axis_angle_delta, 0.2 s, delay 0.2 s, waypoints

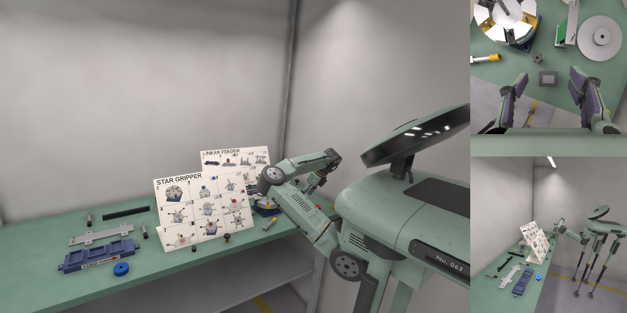R 644 -275 982, 42 9 -90, 21 -98 0, 74. Base. Camera -83 690 1580, 76 -55 -33, -58 -82 3

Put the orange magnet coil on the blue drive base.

position: 0.1 0.0 -1.0; gripper: 6.4
